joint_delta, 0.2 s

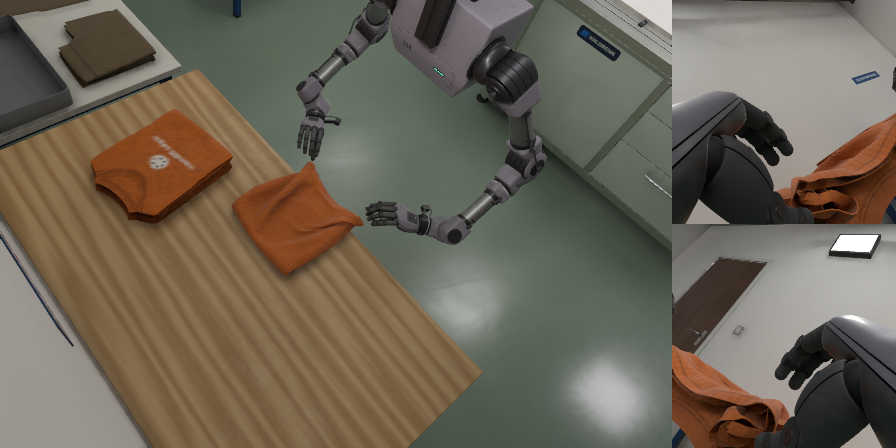R joints -32 20 94 146 -54 -133, 282 -147 40, 64 61 -48, 36 31 88, 51, tips 15 14 124, 23 80 125, 5 79 125, -14 79 122, -35 80 109. L joints -31 20 93 145 -55 -133, 284 146 39, 64 -61 -47, -35 32 -88, 50, tips 15 -14 125, 23 -80 125, 5 -79 125, -14 -80 122, -35 -80 110. Torso joints 524. Base. Camera 1114 595 1362, -45 -31 -84, -74 65 16

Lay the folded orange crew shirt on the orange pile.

R490532499515482504501t500500500i500500500m500500500r500500500l500500500 L491532497513479502500t500500500i501499500m500500500r500500500l500500500
